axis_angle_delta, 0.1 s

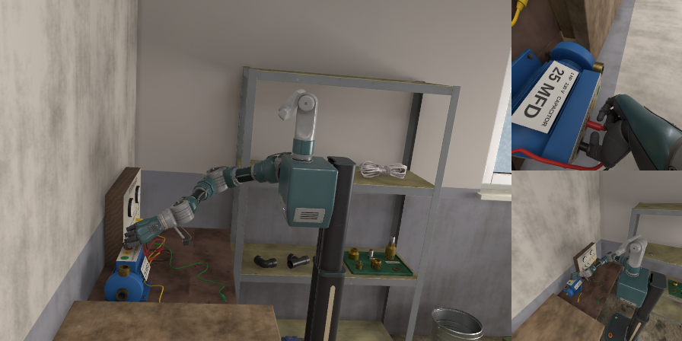R 649 -14 173, 80 -32 -51, 38 93 1, 11, tips 18 29 106, 18 66 107, 7 43 74, -10 40 65, -21 39 58. Base. Camera 413 1512 851, -13 -96 -24, -99 11 8

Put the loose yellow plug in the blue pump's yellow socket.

position: 0.0 0.0 0.0; rotation: -0.52 0.59 0.62 0.1; gripper: 1.3; thumb: -0.1 -0.2 0.1; index: -0.1 0.0 0.0; middle: 0.0 0.0 0.1; ring: 0.0 0.0 0.1; little: 0.0 0.0 0.1
base: 0.0 0.0 0.0
